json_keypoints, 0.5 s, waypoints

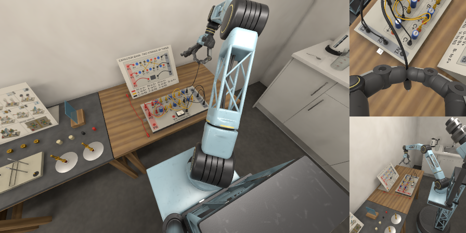R 686 -336 238, -25 45 -86, 84 54 4, 0, tips 0 -13 158, 30 125 157, 0 7 161, -30 121 160. Base. Camera 4 173 789, 51 -24 -83, -43 -90 0
{"arm": {"points": [716.1, -389.9, 341.1, 677.8, -341.0, 237.9, 694.6, -330.2, 238.8], "thumb": [0.0, -12.9, 158.0], "index": [30.3, 124.8, 156.9], "middle": [0.0, 7.3, 161.1], "ring": [-30.3, 120.8, 160.4]}, "base": [0.0, 0.0, 0.000]}

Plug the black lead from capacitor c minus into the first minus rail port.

{"arm": {"points": [708.6, -379.4, 195.5, 657.8, -286.3, 138.5, 676.5, -278.4, 138.2], "thumb": [0.0, -4.8, 153.8], "index": [30.3, 126.7, 155.5], "middle": [0.0, -5.5, 153.0], "ring": [-30.3, 125.4, 156.0]}, "base": [0.0, 0.0, 0.001]}
